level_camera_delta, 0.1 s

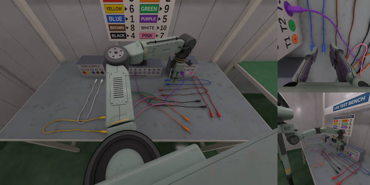R 240 460 489, 0 100 0, 1 0 -100, 36. Base. Head -18 52. Camera 527, 0 79 62, 100 0 0

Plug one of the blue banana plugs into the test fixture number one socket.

R499505500500500500490 B500500500
